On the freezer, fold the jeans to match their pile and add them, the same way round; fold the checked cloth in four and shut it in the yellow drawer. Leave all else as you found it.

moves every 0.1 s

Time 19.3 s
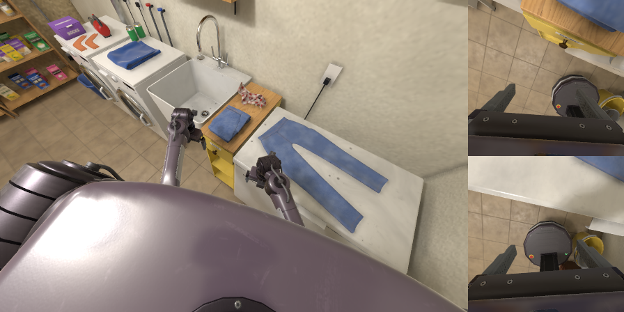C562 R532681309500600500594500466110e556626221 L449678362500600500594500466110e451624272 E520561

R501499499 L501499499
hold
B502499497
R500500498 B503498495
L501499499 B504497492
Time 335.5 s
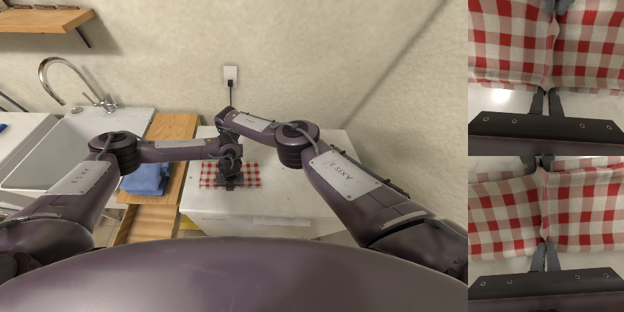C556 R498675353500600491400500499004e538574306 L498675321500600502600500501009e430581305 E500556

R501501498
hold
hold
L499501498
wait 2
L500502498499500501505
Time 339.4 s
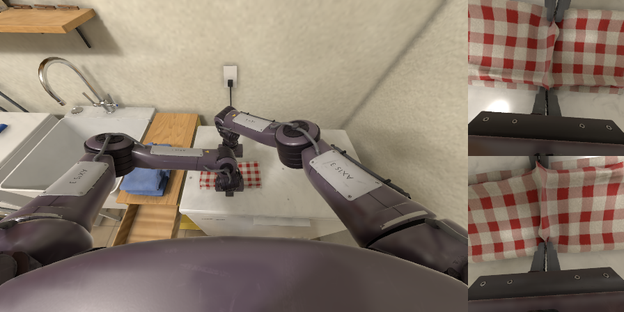C556 R498674353500600491400500499003e539573306 L497674320500597524600500501002e427581304 E500556

R502483497 L501483499500501500500
R502478497500501500500 L501478499
R501476497 L500477499501501500500e499487504
R502477497500502500500e508484504 L500477499500502500500
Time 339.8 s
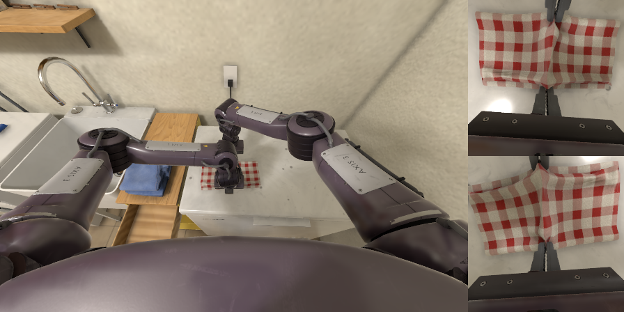C556 R498666353500600491400500500003e545569309 L497666320501597524600499500002e426577304 E500556

R502477498e506482504 L500477499
R502478499500501500500e504482504 L499478499500501501500e497498500
R501483498e502486502 L499483499e497506497
R501488498e500491501 L500489498e497508496
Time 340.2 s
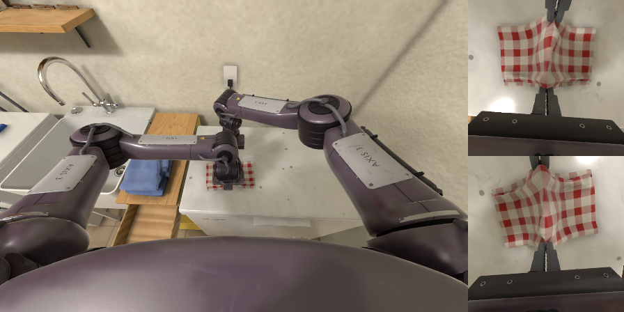C556 R498657352500600491400500502003e549560311 L497656320501597524600500498002e425576305 E500556

R501493498e498497499 L500494499
Re496500499
hold
hold
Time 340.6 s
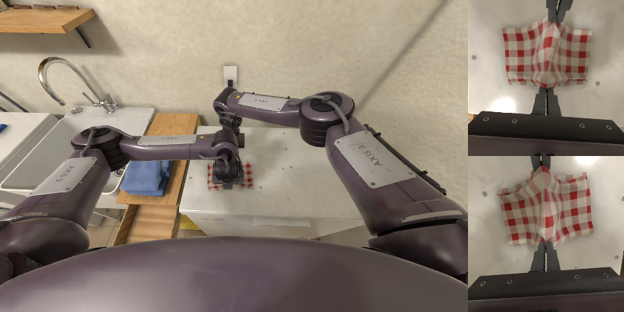C556 R499656352500600491400500502003e549559311 L497655320501597524600500498002e425577304 E500556

L501499499500501500500
hold
hold
R502493498500503500500e500494501 L500493499500502500500e498492502
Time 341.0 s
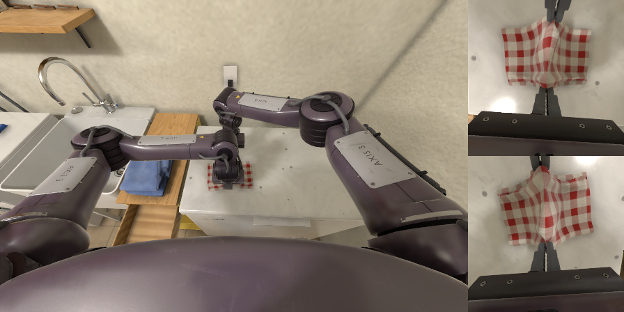C556 R499655352500600491400500503003e549559311 L497655320501597524600500497002e425577304 E500556

R503486498500505500500e503487501 L499486499500505500500e496481505
R505479498500507500500e507483502 L498480498500507500500e494473506
R508475497500509500500e511480501 L497476498500508500500e491471505
R509474496500510500500e512479501 L496474498500510500500e491472502
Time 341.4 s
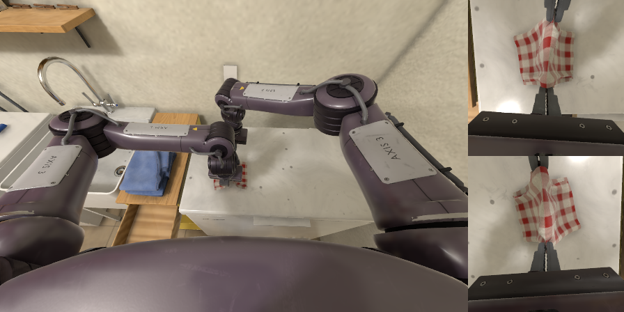C556 R501646352499600492401500515003e553551312 L495646320504597524599500486002e422566306 E500556

R510476495500511500500e513481500 L497475498500511500500e490472501
R510479494500513500500e514486499 L497479498500513500500e491471499
R511481493500514500500e515487499 L496481498500515500500e489472499
R511482492499515500500e516486498 L496482498500515500500e489474495
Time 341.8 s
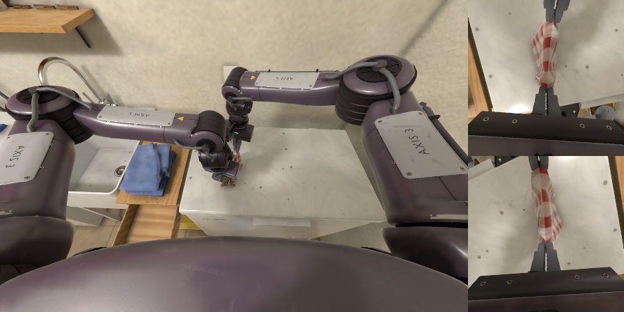C556 R505637350497600492406500534003e561544311 L494637319509597523594500466002e418553306 E500556

R512482490499516500500e517489497 L495483497500515500500e488476495
R513484488500515500500e519489496 L495485497500516500500e487483494
R512487487500515500500e517490496 L496487497500516500500
R511491487500515500500e516493496 L496490498500515500500
